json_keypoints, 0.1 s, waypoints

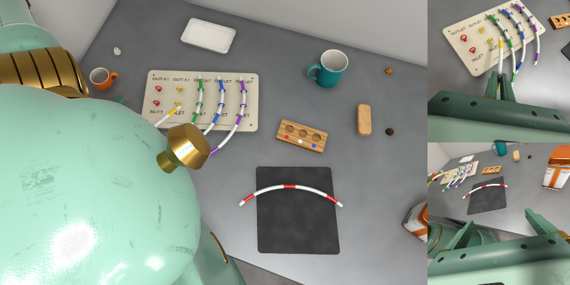R 352 -234 989, 29 78 -55, 91 -41 -9, 110. L 121 390 946, 62 12 -77, 19 -98 0, 8. Base. Camera 123 -71 1823, 15 36 -92, 88 -47 -4
{"right": {"points": [316.6, -327.9, 1055.0, 292.7, -207.8, 994.6, 410.8, -260.7, 982.5]}, "left": {"points": [45.8, 375.1, 1038.5, 123.4, 376.1, 945.9, 118.1, 403.8, 946.0]}, "base": [0.0, 0.0, 0.000]}

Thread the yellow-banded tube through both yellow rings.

{"right": {"points": [316.6, -328.2, 1055.1, 292.6, -208.1, 994.8, 410.7, -261.0, 982.7]}, "left": {"points": [54.5, 358.4, 1009.8, 129.6, 372.1, 916.7, 123.5, 391.5, 916.8]}, "base": [0.4, 0.1, 0.000]}
